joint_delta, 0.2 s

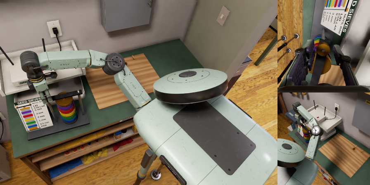R joints -2 123 -89 69 -59 102 170, 651 371 1083, 0 0 -100, 99 -10 0, 42. Torso joints 618. Base. Camera -50 462 1975, 40 -44 -80, -64 -76 11

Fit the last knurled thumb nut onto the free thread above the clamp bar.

R492508502480503514492500 B500500500
